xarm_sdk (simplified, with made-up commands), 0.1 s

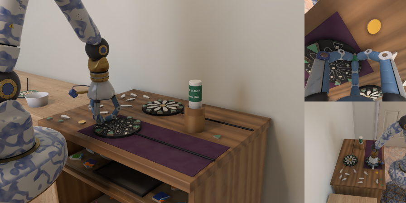R 387 4 9, 3 4 -100, 87 50 5, 12, tips 0 -15 131, 12 6 132, -12 6 132. Base. Camera -233 -760 391, 72 62 -31, 65 -76 -3
arm.set_servo_cartesian([387.2, 4.2, 8.8, 177.2, -1.1, 119.9])
arm.set_gripper_position(73)
arm.move_thumb(0.0, -14.9, 131.1)
arm.move_index(12.1, 6.2, 132.1)
arm.move_middle(-12.1, 6.4, 131.8)
base.move(0.0, 0.0, 0.0)

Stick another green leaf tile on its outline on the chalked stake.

arm.set_servo_cartesian([387.2, 4.1, 8.7, 177.2, -1.1, 119.9])
arm.set_gripper_position(101)
arm.move_thumb(0.0, -16.9, 131.1)
arm.move_index(13.6, 7.0, 131.2)
arm.move_middle(-14.1, 7.4, 131.8)
base.move(0.1, 0.1, 0.0)
